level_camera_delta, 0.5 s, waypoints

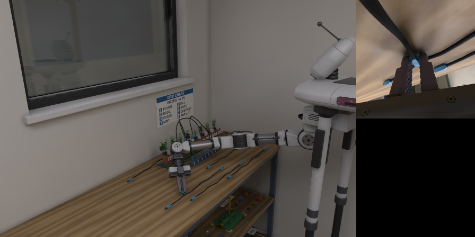R -2 784 1351, 12 78 -62, 98 1 19, 13. Base. Camera 1660, -1 28 96, 100 3 0

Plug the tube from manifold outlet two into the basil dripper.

R501457503504498501487 B500500500
